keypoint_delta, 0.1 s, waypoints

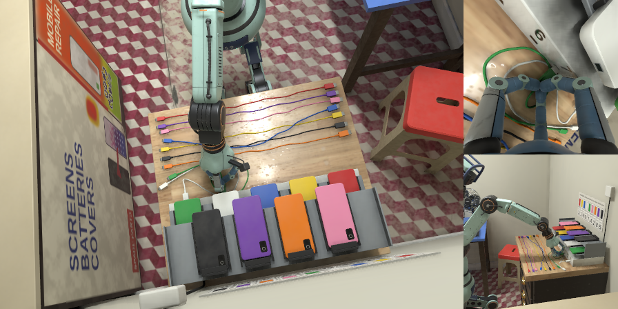R -105 1042 217, 5 88 -46, -88 -18 -43, 1, tips 0 -10 132, 7 3 130, -7 4 133. Base. Camera 1054, -7 96 28, 100 7 0

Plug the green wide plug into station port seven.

R499506500501482469508483474t500507496i496498497m510494493 B501501500
